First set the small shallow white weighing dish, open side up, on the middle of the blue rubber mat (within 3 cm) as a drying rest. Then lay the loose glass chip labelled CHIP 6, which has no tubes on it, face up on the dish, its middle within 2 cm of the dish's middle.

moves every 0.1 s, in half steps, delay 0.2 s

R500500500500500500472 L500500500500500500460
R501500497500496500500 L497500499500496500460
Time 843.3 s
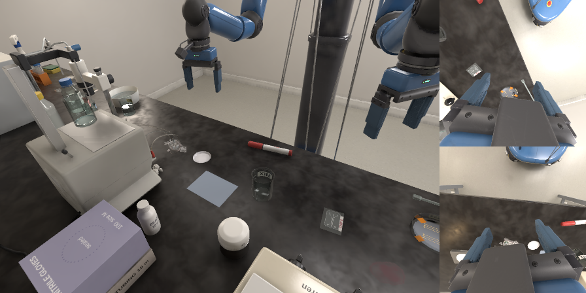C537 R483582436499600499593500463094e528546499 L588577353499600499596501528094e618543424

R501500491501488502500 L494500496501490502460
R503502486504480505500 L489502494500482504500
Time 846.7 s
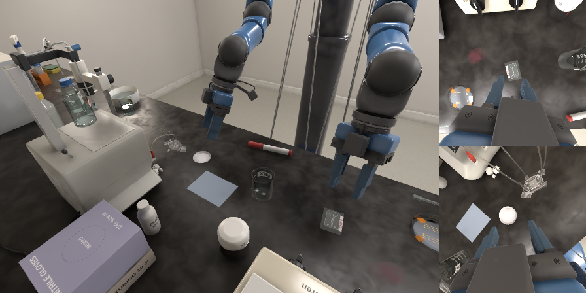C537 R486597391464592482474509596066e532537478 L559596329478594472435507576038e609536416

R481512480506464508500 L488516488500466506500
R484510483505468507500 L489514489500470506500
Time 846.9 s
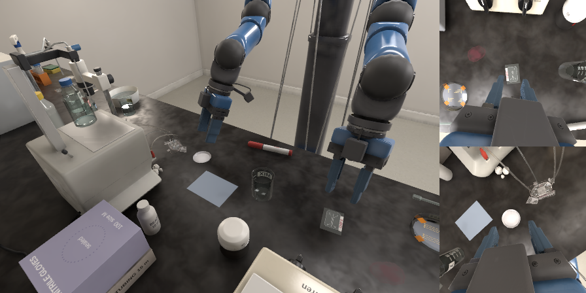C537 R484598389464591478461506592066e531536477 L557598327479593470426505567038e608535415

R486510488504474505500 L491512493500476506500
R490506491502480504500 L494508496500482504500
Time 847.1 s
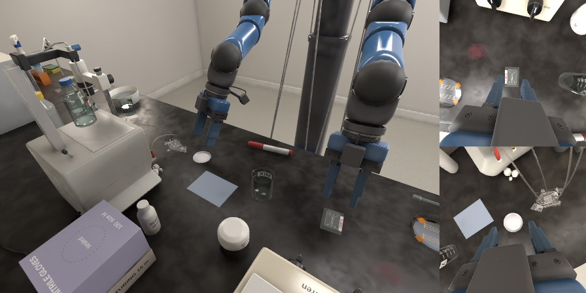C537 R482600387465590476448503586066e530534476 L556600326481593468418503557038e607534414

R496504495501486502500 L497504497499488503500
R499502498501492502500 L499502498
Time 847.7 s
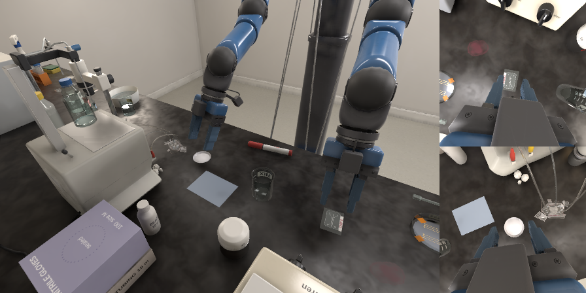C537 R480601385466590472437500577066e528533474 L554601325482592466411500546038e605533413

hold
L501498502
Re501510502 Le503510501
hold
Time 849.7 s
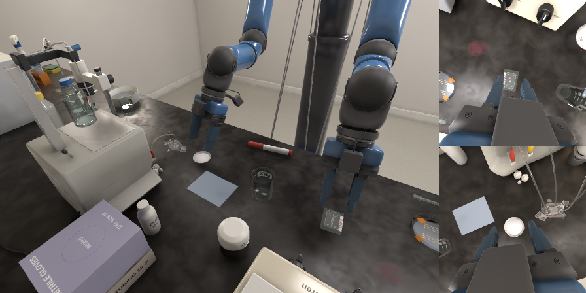C537 R480601385466590472437500577066e529559475 L554601325482592466412500547038e605558413

Re497534493 Le497536493
Re497534493 Le497534493
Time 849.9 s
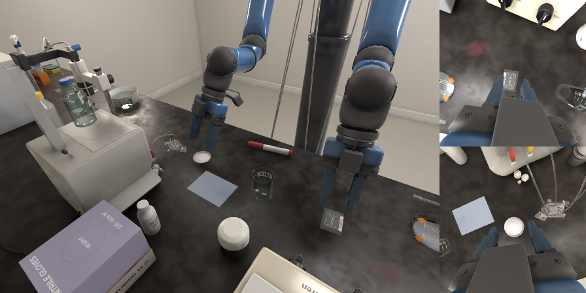C537 R480601385466590472437500577066e528563475 L554601325482592466412500547038e605562413

Re496532491 Le497532493
Re496532491 Le496532491
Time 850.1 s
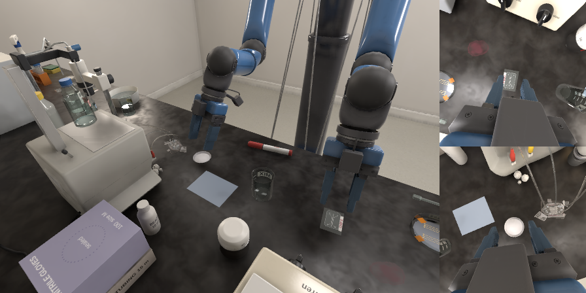C537 R480601385466590472437500577066e528567474 L554601325482592465412500547038e604566412

Re496532491 Le496532491
R500500500e495532489 L501500502e496532491
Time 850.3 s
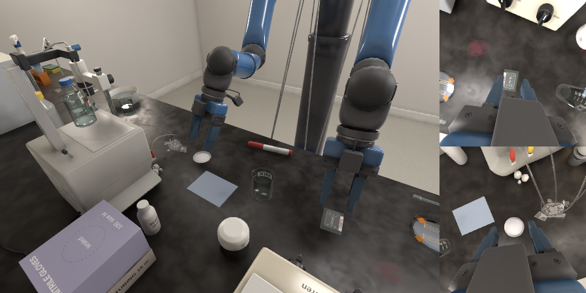C537 R480601385466590472437500577066e528570473 L554601325482592466412500547038e604570411

Re495532489 Le495532489
Re495530489 Le493530490
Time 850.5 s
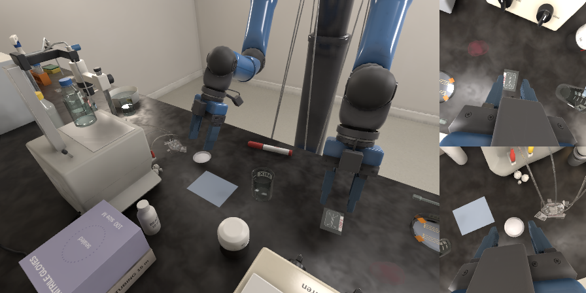C537 R480601385466590472437500577066e527574472 L554601325482592465412500547038e603573410

Re495528489 Le493528490
Re496524491 L500500500e496524491
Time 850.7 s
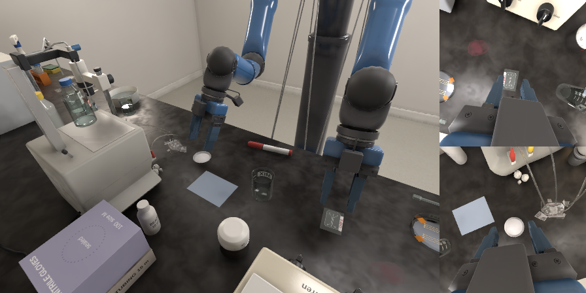C537 R480601385466590472437500577066e527577471 L554601325482592466412500547038e602577409

Re497520493 Le496518491
R500500500e497516493 Le497516493
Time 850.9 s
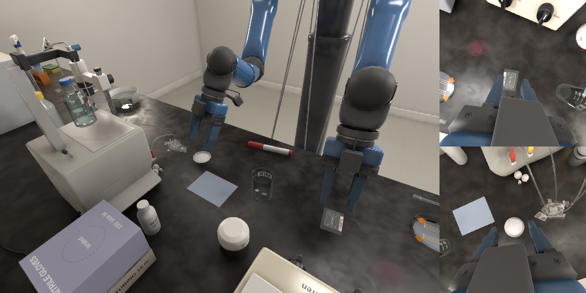C537 R480601385466590472437500577066e526581470 L554601325482592465412500547038e602580408

Re498514494 Le498514494
hold
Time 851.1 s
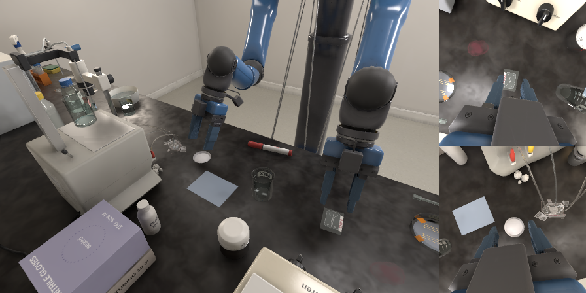C537 R480601385466590472437500577066e526583469 L554601325482592466412500547038e601582407

R501500502e499508498 L500500500e498508496
Re499508498 Le499508498
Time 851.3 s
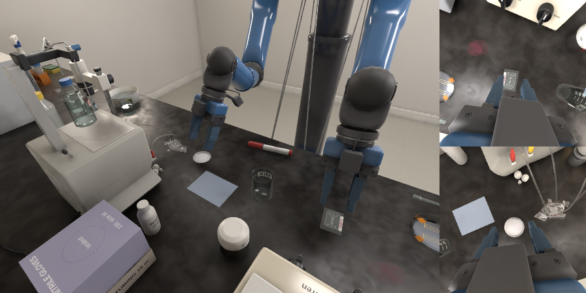C537 R480601385466590472437500577066e526584468 L554601325482592466412500547038e601584406

hold
hold
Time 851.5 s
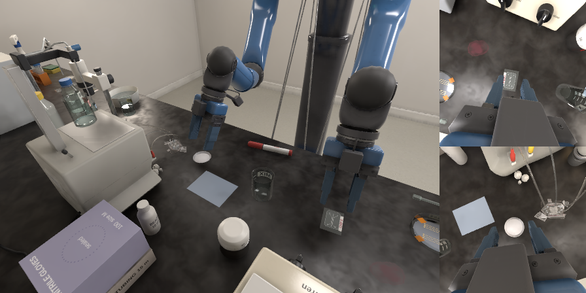C537 R480601385466590472437500577066e526585468 L554601325482592466412500547038e601584406

hold
R500514500
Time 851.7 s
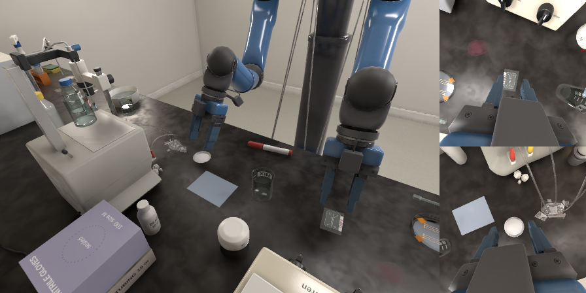C537 R480601385466590472437500577066e525586467 L554601325482592466412500547038e601585406

R502528499
R501538497
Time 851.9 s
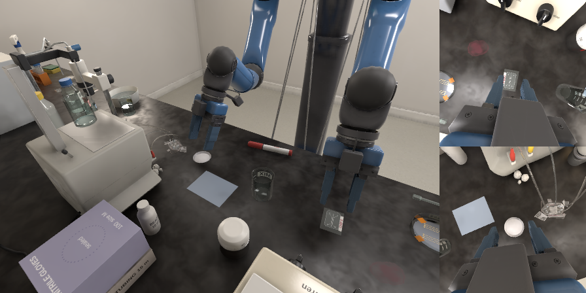C537 R480601385466590472437500577066e525585467 L554601325482592466412500547038e601585406

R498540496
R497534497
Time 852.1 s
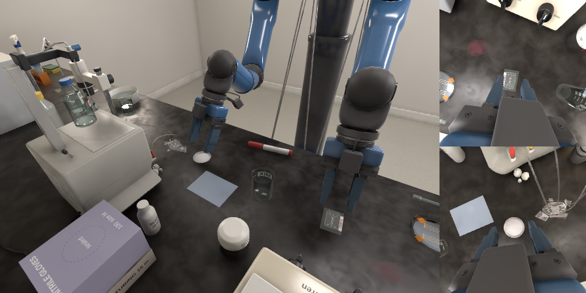C537 R480604385466590473437500578066e526586468 L554601325482592466412500547038e601585406

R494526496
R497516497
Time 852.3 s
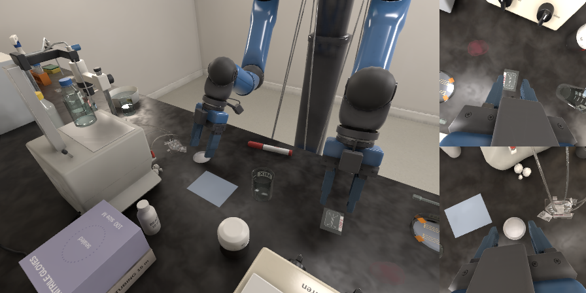C537 R480609385466590473437500578066e526587469 L554601325482592466412500547038e601585406

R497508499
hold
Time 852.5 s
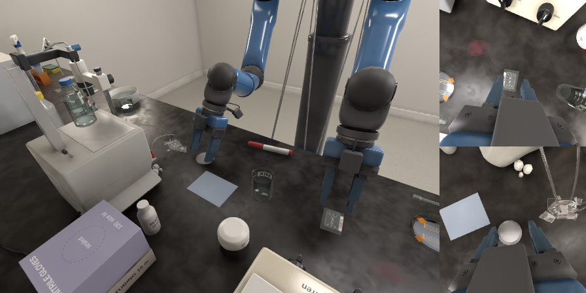C537 R479612384466590473437500578066e526588470 L554601325482592466412500547038e601585406

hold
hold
